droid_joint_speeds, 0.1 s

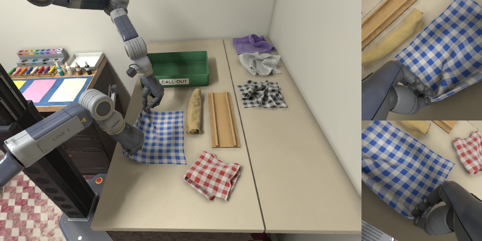R joints 62 45 -106 106 38 -77 52, 363 -122 57, -42 13 -90, 91 6 -41, 0, tips 15 37 125, 25 49 125, 7 53 126, -10 43 57, -22 42 51. L joints 43 64 -111 97 54 -61 60, 401 96 51, -43 -8 -90, -90 15 41, 0, tips 15 -36 126, 25 -48 125, 5 -49 125, -10 -43 56, -22 -42 51. Torso joints 784. Base. Camera 602 -599 641, -8 71 -70, 100 4 -7

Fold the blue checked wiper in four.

[0.10, -0.07, -0.19, -0.03, -0.03, 0.02, 0.02, 1.00, 0.000, 0.000, 0.000, 0.000, 0.000, 0.000, 0.000, 0.000, 0.000, 0.000, 0.000, 0.000, 0.000, 0.000, 0.000, 0.00, -0.08, -0.05, -0.11, 0.18, 0.06, -0.14, 1.00, 0.000, 0.000, 0.000, 0.000, 0.000, 0.000, 0.000, 0.000, 0.000, 0.000, 0.000, 0.000, 0.000, 0.000, 0.000, 0.002, 0.000, 0.000, 0.00]
